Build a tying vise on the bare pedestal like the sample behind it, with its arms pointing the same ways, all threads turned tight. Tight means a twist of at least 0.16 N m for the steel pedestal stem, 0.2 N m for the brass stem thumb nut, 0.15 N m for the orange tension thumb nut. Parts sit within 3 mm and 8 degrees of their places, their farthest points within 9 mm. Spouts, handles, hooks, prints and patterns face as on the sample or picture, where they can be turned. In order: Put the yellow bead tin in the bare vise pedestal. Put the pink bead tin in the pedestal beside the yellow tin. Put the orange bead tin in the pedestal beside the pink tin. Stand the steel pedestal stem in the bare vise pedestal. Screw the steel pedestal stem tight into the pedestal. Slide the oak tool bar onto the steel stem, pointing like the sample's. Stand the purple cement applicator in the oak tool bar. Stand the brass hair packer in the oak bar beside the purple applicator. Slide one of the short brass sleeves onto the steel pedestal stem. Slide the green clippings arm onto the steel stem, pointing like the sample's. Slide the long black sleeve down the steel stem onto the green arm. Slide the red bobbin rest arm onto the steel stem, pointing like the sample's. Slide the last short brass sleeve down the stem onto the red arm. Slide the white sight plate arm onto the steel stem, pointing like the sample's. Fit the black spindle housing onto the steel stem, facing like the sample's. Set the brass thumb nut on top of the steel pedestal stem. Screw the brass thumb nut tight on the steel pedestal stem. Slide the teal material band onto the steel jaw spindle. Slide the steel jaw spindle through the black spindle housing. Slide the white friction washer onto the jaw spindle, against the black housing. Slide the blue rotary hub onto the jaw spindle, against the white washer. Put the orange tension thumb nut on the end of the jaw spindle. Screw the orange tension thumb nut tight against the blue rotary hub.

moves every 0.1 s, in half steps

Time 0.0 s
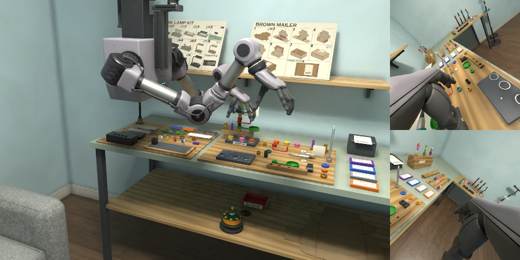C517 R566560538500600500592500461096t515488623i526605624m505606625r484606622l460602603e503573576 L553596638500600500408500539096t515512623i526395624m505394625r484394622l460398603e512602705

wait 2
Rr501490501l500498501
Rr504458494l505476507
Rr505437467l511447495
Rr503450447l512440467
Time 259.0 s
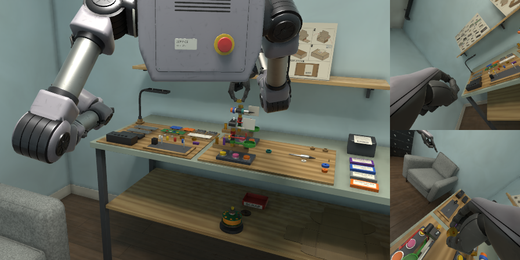C517 R547570619500600499402500522018t515528625i522562625m505562625r488543556l472540551e569552543 L412578547494586550510550414000t532422595i526394624m505460564r489463559l473464554e419550421

B497502497
B486507487
B471514474
B458520462
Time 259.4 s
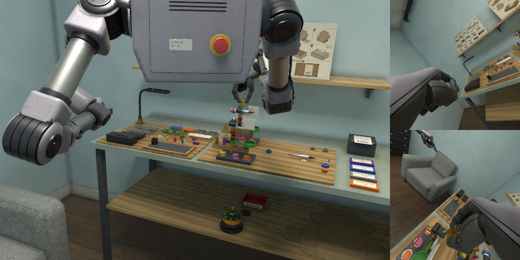C517 R552570609500600499404500527018t515528625i522562625m505562625r488543556l472540551e569552535 L413578543496586550506550414000t532422595i526394624m505460564r489463559l473464554e415550418

B452524457
B453523457
B460519464
B473513476
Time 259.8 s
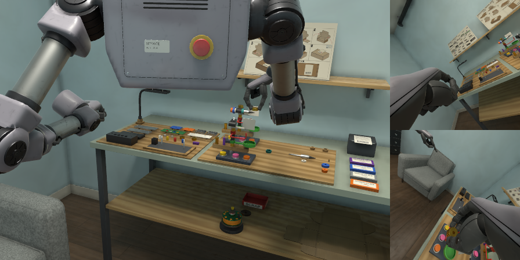C517 R560570582500600499408500538018t515528625i522562625m505562625r488543556l472540551e569553506 L415578532502587550496550414000t532422595i526394624m505460564r489463559l473464554e402550409

B488506489
hold
hold
hold
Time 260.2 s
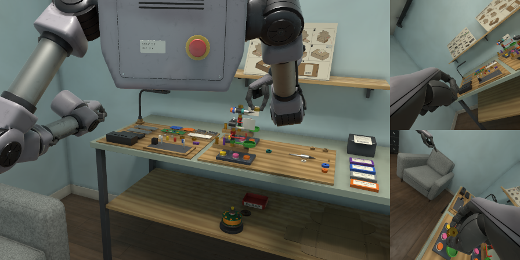C517 R561570580500600499408500539018t515528625i522562625m505562625r488543556l472540551e569552502 L415578532502586550495550414000t532422595i526394624m505460564r489463559l473464554e400550407

hold
hold
hold
R500504500 L500504500
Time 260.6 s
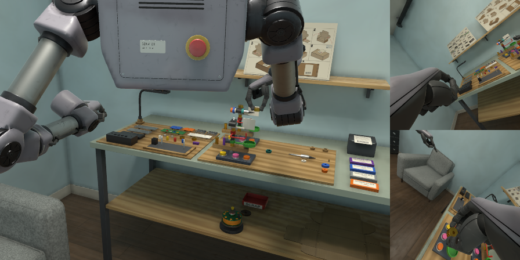C517 R561570580500600499408500539018t515528625i522562625m505562625r488543556l472540551e569552502 L415578532502586550495550414000t532422595i526394624m505460564r489463559l473464554e400550407

R500518500e500518500 L500518500e500518500
R500534500e500536500 L500534500e500536500
R500548500e500546500 L500548500e502546500
R500550500e498546498 L500550500e506546499
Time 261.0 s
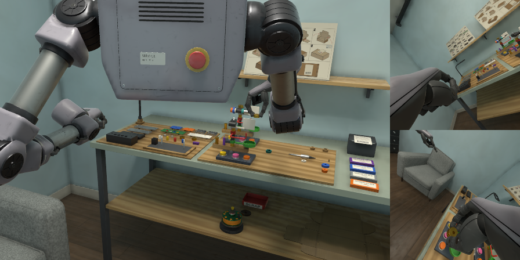C517 R561578580500600499408500539018t515528625i522562625m505562625r488543556l472540551e568558502 L415586532502586550495550414000t532422595i526394624m505460564r489463559l473464554e400556407

R500550500e498546498 L500550500e506546499
R500540500e500542500 L500540500e498542500
R500524500e501534504 L500526500e490534501
hold
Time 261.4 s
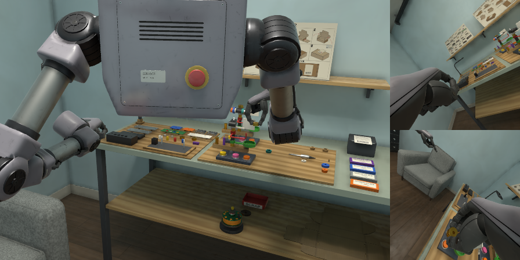C517 R561585580500600499408500539018t515528625i522562625m505562625r488543556l472540551e568567502 L415593532502586550495550414000t532422595i526394624m505460564r489463559l473464554e400565407

L500500500
hold
R500502500
hold
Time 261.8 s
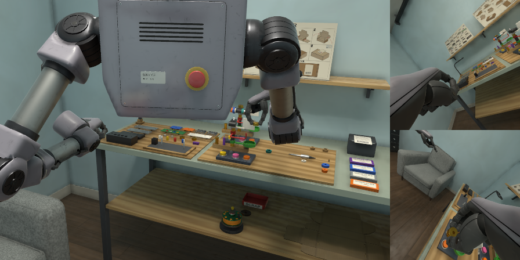C517 R561585580500600499408500539018t515528625i522562625m505562625r488543556l472540551e569567502 L415593532502586550495550414000t532422595i526394624m505460564r489463559l473464554e400565407

R494498511i500496499m500491496 L509500509501508494500
R483494532 L525498524500522486500
R469492558 L542498542499532478500
R463490575 L563500556498536473500
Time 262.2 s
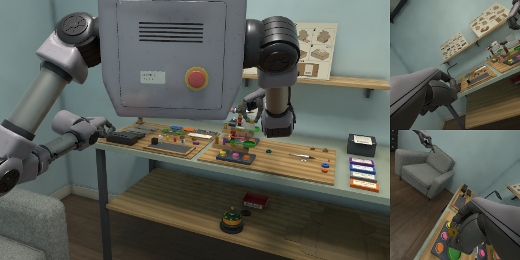C517 R556584588500600499408500539018t515528625i522562625m505561625r488543556l472540551e564564508 L422593538520585548487551415000t532422595i526394624m505460564r489463559l473464554e394567413

R462490581 L578506564498536473500
R460494583 L585508567499536476500
R457498585 L585510569499534476500
R457500585 L589510569499534478500
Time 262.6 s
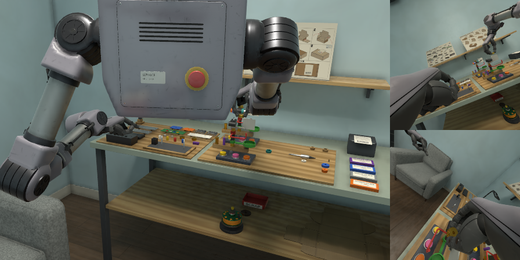C517 R548583606500600498408500539018t515528625i522562625m505561625r488543556l472540551e554550522 L440595552546580540476554419000t532422595i526394624m505460564r489463559l473464554e401579431

R465504574 L589510569499530480500
R474512557 L589510567499528480500
R483514534 L589512567499526482500
R491508517 L591512570498524484500
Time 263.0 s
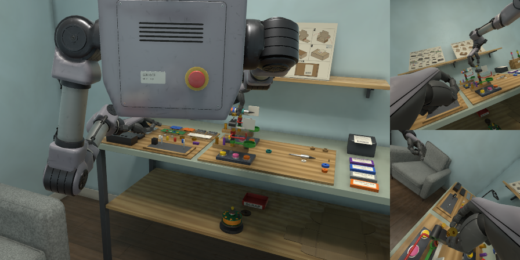C517 R542585616500600498408500539018t515528625i522562625m505561625r488543556l472540551e550531532 L459597566563573529468558425000t532422595i526394624m505460564r489463559l473464554e416587452

L591512568498522486500
L592514564498520486500
L594514564500518486500
L592514564500516488500
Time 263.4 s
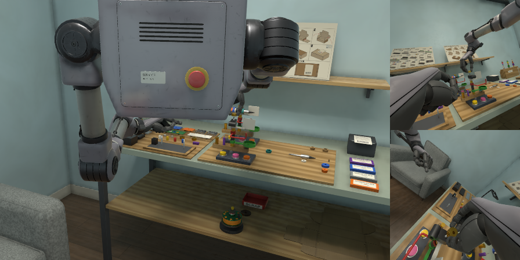C517 R542585616500600499408500539018t515528625i522562625m505561625r488543556l472540551e550530532 L479600579573566519464561429000t532422595i526394624m505460564r489463559l473464554e432588471

L594514564499514490500
L594514564499512492500
L592516560499512494500
L595518558501510494500
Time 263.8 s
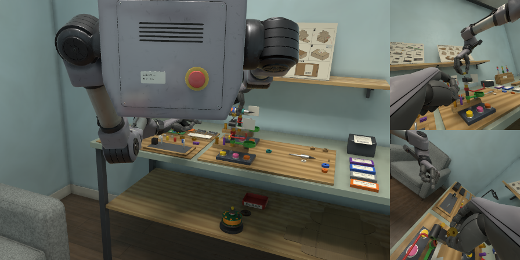C517 R543585616500600499408500539018t515528625i522562625m505561625r488543556l472540551e550530532 L499603592579561511461563433000t532422595i526394624m505460564r489463559l473464554e444581490

L595518556501506496500
L599520553501506496500
L593520544
L575518529
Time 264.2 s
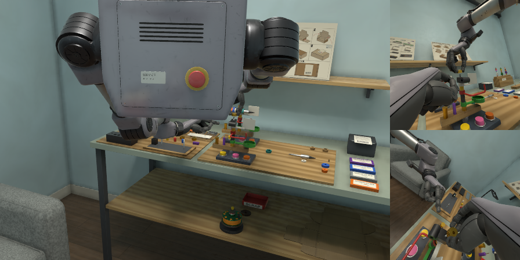C517 R543585616500600499408500539018t515528625i522562625m505561625r488543556l472540551e550530532 L519606602581558508460564435000t532422595i526394624m505460564r489463559l473464554e452569508

L551516513
L522510503
L504504501500500500500
hold
